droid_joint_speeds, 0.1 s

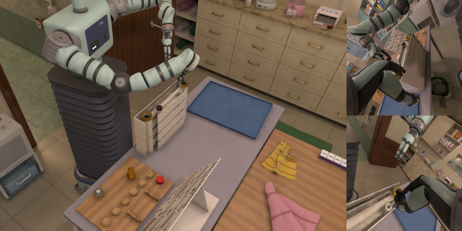R joints 70 16 -33 60 125 -115 -11, 494 13 1161, -15 -1 -99, -17 99 2, 12, tips 13 22 105, 12 57 105, 6 38 53. L joints 49 76 -41 133 105 -70 26, 354 168 1168, 0 0 -100, -50 87 0, 66, tips 13 1 104, 18 -79 106, 3 -78 106. Torso joints 406. Base. Camera 821 -1034 1968, -23 68 -69, 93 36 4

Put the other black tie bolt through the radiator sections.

[-0.19, -0.08, -0.01, -0.06, -0.23, 0.15, -0.24, 1.00, 0.000, 0.000, 0.000, 0.000, 0.000, 0.000, 0.000, 0.000, 0.000, 0.00, 0.00, 0.00, 0.00, 0.00, 0.00, 0.00, 0.17, 0.000, 0.000, 0.000, 0.000, 0.000, 0.000, 0.000, 0.000, 0.000, 0.000, 0.000, 0.000, 0.00]
